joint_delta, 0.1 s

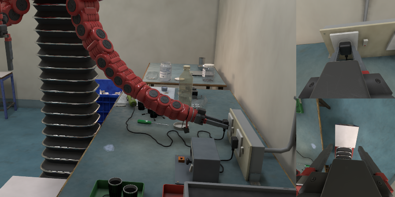R joints 33 37 -33 5 22 -39 41, 609 14 383, 0 0 -100, 0 -100 0, 80. L joints 59 13 4 6 -107 -8 123, 280 847 84, 0 97 -25, 100 0 0, 35. Torso joints 741. Camera 1556 603 585, -95 -8 -29, -9 100 2

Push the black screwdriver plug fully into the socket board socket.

R493501502498501501500500 L521524493465333492658490
